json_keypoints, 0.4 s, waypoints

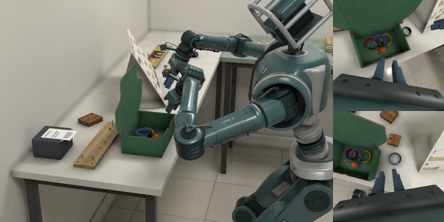R 516 -197 968, 41 19 -89, 43 -90 1, 20. L 439 41 972, 45 -40 -80, -52 -84 13, 20. Base. Camera 34 1705 1739, 23 -88 -41, -97 -25 0
{"right": {"points": [466.7, -219.1, 1075.2, 507.5, -178.3, 968.0, 524.8, -214.9, 968.3]}, "left": {"points": [385.8, 89.3, 1067.8, 429.0, 24.5, 974.3, 450.0, 58.2, 969.2]}, "base": [0.0, 0.0, 0.000]}

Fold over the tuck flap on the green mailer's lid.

{"right": {"points": [503.5, -225.4, 1117.6, 529.5, -175.6, 1009.6, 557.0, -205.3, 1010.1]}, "left": {"points": [386.8, 138.3, 1086.1, 419.5, 52.8, 1005.9, 449.1, 79.3, 999.8]}, "base": [-0.1, 0.0, 0.000]}
